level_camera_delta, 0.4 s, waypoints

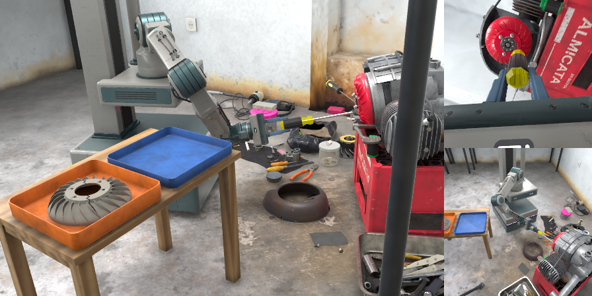R 188 626 1536, 98 -19 -12, 13 92 -37, 31. Base. Camera 952, -2 42 91, 100 6 0

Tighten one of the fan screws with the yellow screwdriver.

R505499499454508506497 B500500500
